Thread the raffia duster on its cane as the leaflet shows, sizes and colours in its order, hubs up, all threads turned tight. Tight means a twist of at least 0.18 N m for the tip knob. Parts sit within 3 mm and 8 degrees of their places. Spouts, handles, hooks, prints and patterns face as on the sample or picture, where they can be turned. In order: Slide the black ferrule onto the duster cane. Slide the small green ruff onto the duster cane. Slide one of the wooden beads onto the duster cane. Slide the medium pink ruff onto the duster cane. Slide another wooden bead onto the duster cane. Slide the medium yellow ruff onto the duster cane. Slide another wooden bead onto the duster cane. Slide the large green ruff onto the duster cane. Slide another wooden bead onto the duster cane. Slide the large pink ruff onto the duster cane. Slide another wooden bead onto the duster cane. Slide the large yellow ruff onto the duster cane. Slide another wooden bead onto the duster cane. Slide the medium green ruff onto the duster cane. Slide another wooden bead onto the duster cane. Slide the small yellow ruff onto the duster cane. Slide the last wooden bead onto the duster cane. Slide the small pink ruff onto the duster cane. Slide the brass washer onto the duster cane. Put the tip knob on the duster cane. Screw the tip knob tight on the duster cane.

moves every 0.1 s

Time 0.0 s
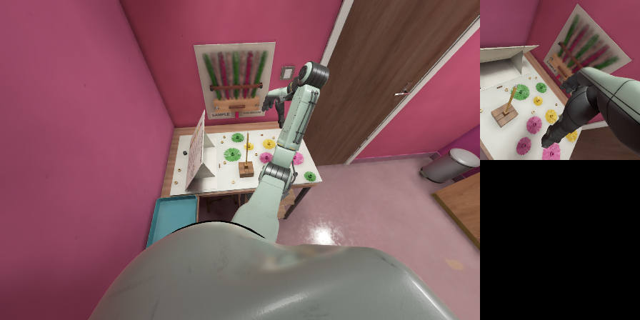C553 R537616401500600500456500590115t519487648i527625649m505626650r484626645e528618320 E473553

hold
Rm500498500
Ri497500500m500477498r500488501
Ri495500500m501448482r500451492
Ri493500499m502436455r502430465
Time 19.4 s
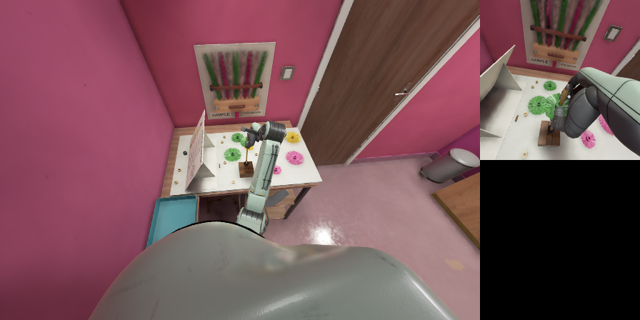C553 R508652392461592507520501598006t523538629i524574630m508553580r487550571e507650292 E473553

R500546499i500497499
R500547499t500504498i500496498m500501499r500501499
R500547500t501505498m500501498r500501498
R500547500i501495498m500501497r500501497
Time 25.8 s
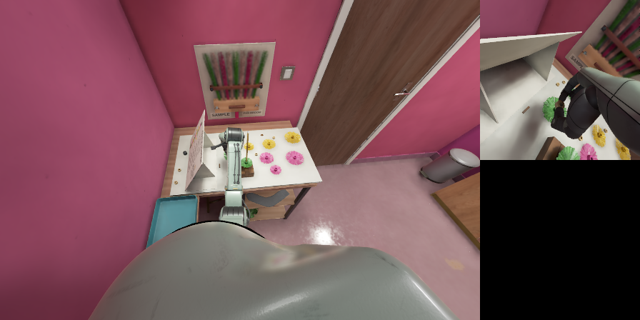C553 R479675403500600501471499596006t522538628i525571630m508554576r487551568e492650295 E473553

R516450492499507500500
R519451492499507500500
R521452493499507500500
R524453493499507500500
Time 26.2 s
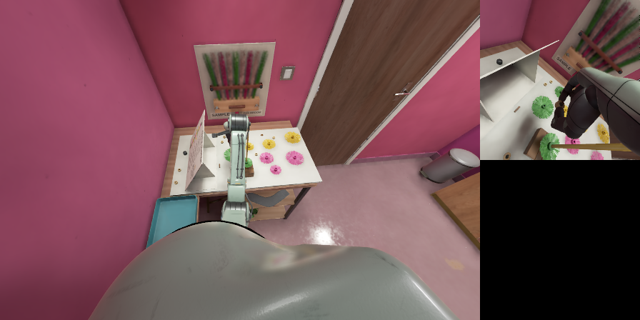C553 R486656400500600501481499598006t522538628i525571630m508554576r487551568e494647299 E473553

R527455493499507500500
R529456494499507500500
R531459493499507499500
R533463491499507499500
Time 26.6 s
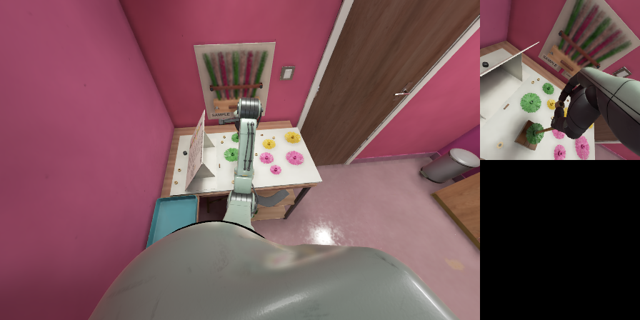C553 R500636396500600501493499600006t522538628i525571630m508554576r487551568e499642307 E473553

R529472490499506500500
R524482489499504500500
R515491491
R506496496
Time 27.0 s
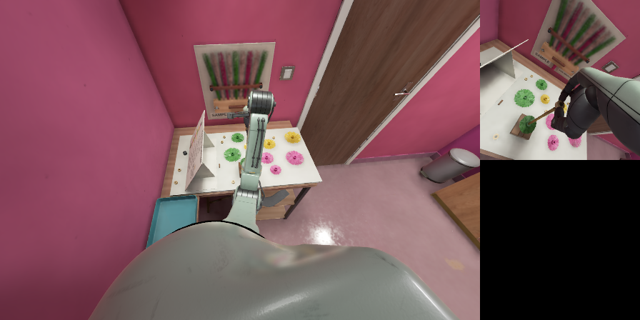C553 R509629392500600500498500600006t522538628i525571630m508554576r487551568e504639310 E473553

R501499500
hold
hold
R500504500
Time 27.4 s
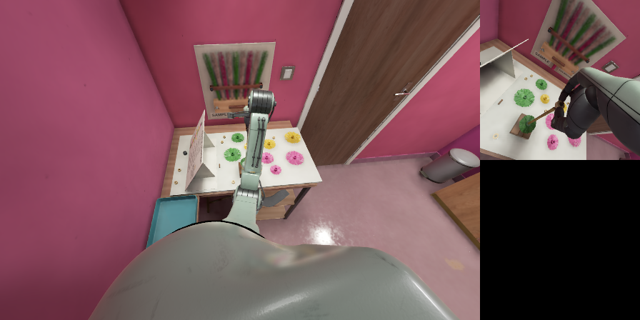C553 R509629392500600500498500600006t522538628i525571630m508554576r487551568e504639310 E473553

R501511501
R501515501
R500514500500500501500
R500513500500500505500
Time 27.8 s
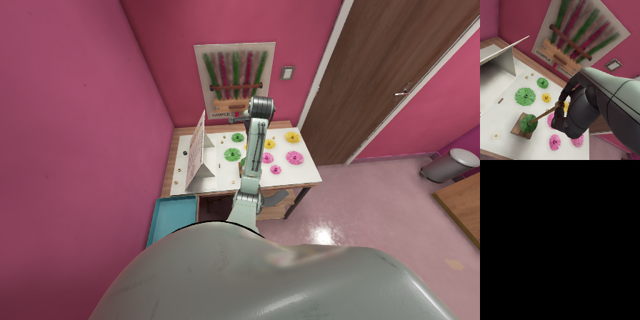C553 R509634392499600500498500600006t522538628i525571630m508554576r487551568e504641307 E473553

R501513500500501511500
R502513500500500515500t501505499i500494497
R502515499500500518500
R501517500500500519500
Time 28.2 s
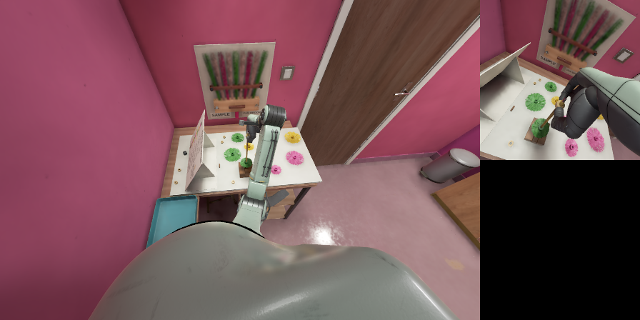C553 R509640392478598500498500600006t522537628i524571630m508554576r487551568e509644302 E473553

R501517500499500519500
R501525499499500515500
R501538500500500508500
R500547500
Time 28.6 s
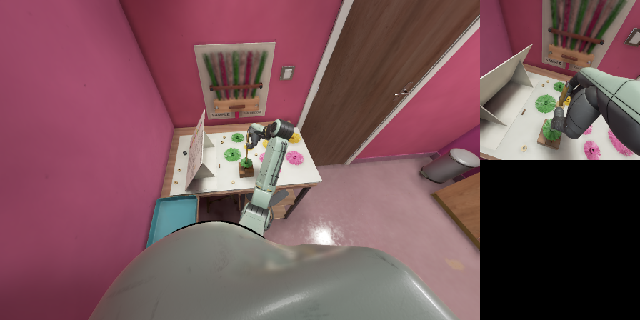C553 R508654392458591499498501600006t523537629i524571630m508554576r487551568e511648295 E473553

R499550500
R499552500
R500552499
R500549499
